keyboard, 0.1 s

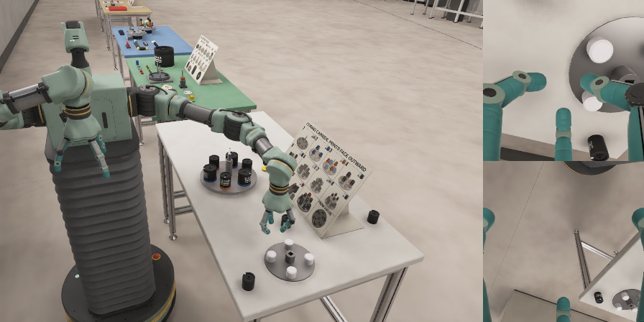R -411 546 859, 0 100 1, 93 0 37, 142, tips 0 -82 147, 71 41 147, -71 41 147. L 148 784 888, 0 100 0, 95 0 -30, 42, tips 0 29 146, 25 -14 146, -25 -15 146. Base. Camera 866, 3 52 86, 100 -5 0

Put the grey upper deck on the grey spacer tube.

R> w1 L> x1 B 19 5 0.1
